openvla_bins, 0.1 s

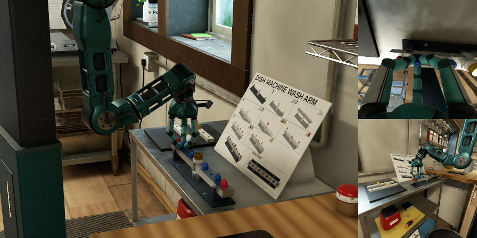R 13 78 1616, -1 95 30, -9 29 -95, 11, tips 0 -14 151, 12 7 151, -12 7 152. Base. Camera 621, 1 -96 -29

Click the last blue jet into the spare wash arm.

127 126 128 128 128 128 0 128 128 127 128 128 128 128 127 127 128 128 128
